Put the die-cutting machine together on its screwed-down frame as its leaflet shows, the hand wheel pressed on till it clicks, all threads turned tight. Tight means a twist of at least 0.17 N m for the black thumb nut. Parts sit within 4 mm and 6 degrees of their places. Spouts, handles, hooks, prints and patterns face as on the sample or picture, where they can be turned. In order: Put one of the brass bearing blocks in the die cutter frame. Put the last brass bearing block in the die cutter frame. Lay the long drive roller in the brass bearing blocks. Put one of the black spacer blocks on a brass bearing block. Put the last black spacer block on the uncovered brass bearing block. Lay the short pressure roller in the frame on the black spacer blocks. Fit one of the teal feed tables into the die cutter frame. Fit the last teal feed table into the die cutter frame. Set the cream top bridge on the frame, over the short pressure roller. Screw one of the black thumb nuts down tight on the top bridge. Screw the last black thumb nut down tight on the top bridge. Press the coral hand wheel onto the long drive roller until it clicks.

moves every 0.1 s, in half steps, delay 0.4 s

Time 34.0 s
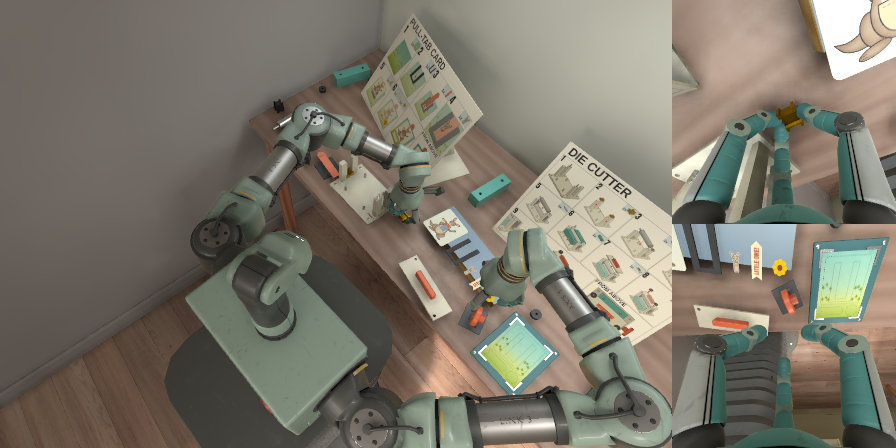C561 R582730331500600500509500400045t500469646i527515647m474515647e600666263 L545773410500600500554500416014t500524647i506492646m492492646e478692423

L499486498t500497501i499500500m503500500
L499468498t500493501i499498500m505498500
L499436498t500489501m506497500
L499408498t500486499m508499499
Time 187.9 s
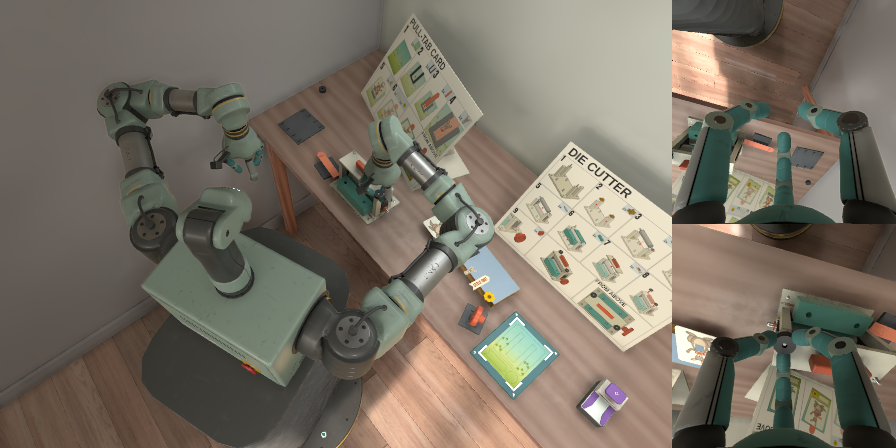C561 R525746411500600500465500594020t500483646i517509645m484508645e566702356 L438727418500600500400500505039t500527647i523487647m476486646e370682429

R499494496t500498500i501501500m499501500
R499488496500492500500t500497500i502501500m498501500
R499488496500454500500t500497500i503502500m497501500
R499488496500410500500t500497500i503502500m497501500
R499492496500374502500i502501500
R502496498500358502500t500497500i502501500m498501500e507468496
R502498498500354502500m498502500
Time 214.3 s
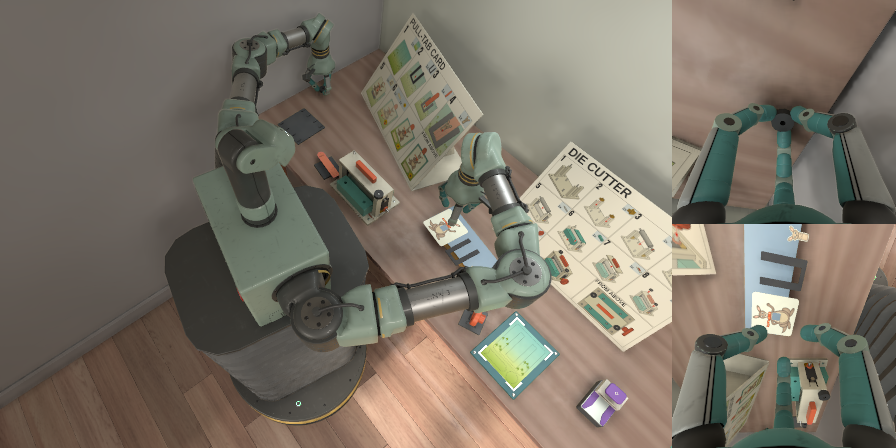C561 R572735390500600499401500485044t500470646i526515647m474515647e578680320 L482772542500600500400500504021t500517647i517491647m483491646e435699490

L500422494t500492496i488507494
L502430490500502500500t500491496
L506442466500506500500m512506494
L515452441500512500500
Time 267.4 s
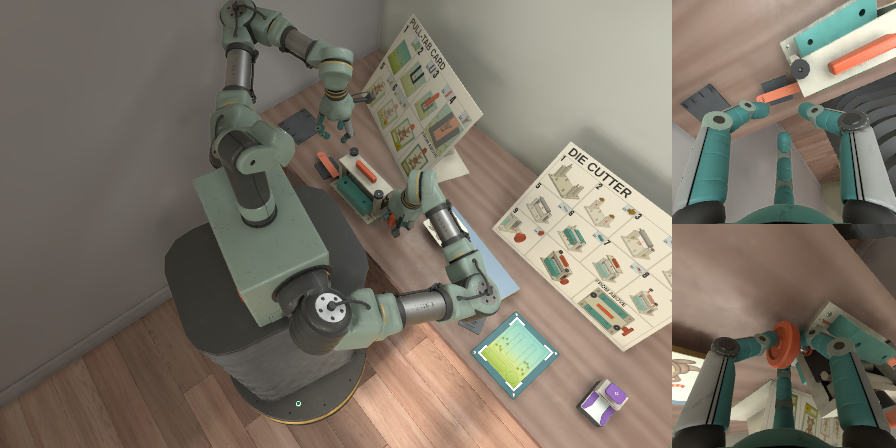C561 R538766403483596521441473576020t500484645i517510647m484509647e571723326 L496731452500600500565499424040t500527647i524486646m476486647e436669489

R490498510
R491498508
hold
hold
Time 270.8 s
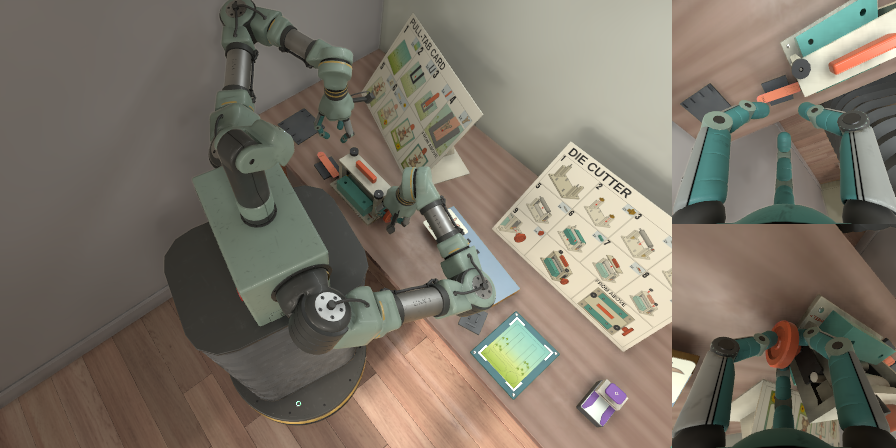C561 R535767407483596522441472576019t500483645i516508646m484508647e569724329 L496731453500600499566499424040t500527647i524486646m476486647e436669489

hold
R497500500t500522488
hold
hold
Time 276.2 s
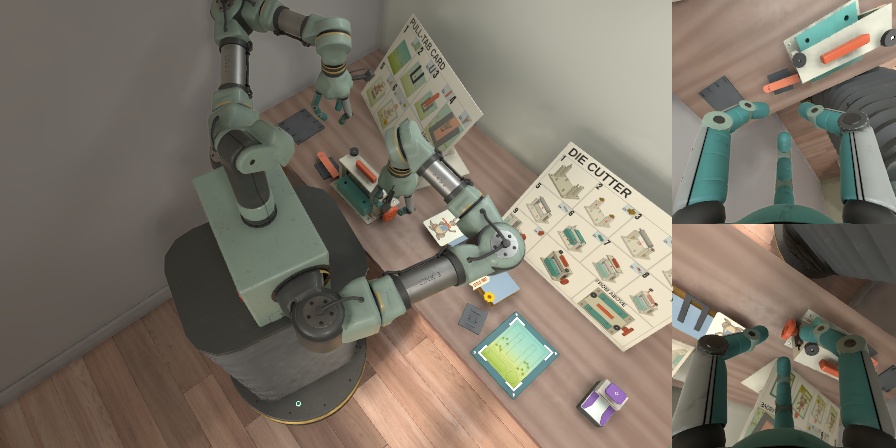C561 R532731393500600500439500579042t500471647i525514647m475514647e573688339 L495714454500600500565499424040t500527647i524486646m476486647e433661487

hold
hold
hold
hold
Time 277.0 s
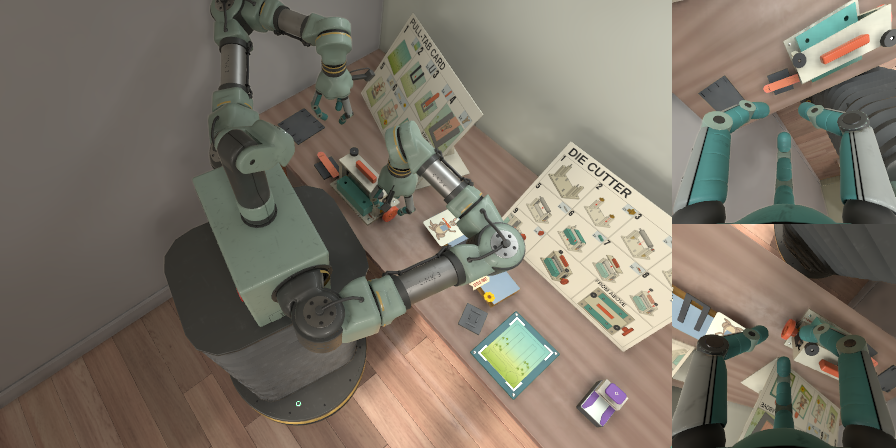C561 R532731393500600500439500579042t500471647i525514647m475514647e573688339 L495713454500600500565499424040t500527647i524486646m476486647e433661487

done
